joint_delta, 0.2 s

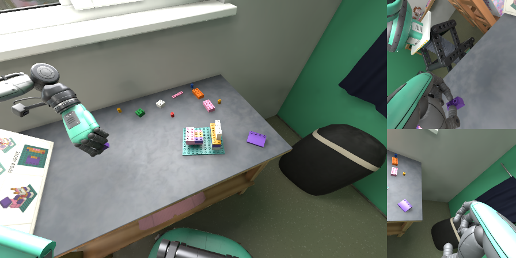R joints 62 113 -17 138 103 -71 40, 379 -296 357, 1 0 -100, 100 0 1, 28, tips 16 17 107, 16 76 108, 7 43 74, -10 40 66, -22 40 59. L joints 97 90 -97 105 124 -93 -135, 354 366 116, 15 -21 -97, 79 61 -1, 4, tips 17 -33 107, 18 -59 108, 6 -44 67, -10 -41 60, -22 -41 54. Torso joints 173. Base. Head 12 40. Camera 174 20 508, 59 16 -79, 20 -98 -4

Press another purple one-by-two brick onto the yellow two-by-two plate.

R503502497500502501498501t499500500i500500500m500500499r500500500l500500500 L500500500501499500502496t500498498i500504498m500500499r500500500l501500500 B516484447
